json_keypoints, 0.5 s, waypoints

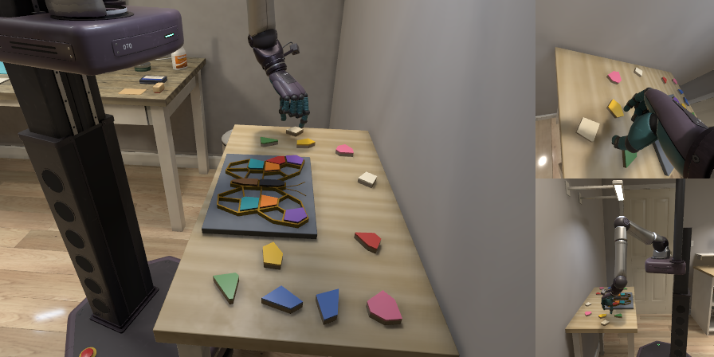R 345 353 65, 0 -1 -100, 91 -42 1, 35, tips 15 12 125, 15 81 125, 6 44 74, -10 41 66, -21 40 59. Base. Camera 614 -515 444, -31 78 -54, 93 38 2
{"arm": {"points": [345.1, 353.9, 185.3, 320.6, 364.6, 65.2, 370.4, 341.2, 65.5], "thumb": [14.6, 12.3, 124.6], "index": [15.0, 80.8, 125.1], "middle": [5.9, 43.7, 74.1], "ring": [-10.3, 40.8, 65.7], "little": [-21.4, 39.6, 58.9]}, "base": [0.0, 0.0, 0.000]}

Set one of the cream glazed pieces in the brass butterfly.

{"arm": {"points": [338.0, 405.6, 159.0, 313.0, 416.1, 39.0, 363.7, 394.9, 39.1], "thumb": [14.7, 12.4, 124.6], "index": [15.0, 80.8, 125.0], "middle": [5.7, 44.0, 73.3], "ring": [-10.3, 40.0, 65.8], "little": [-21.4, 38.6, 59.9]}}
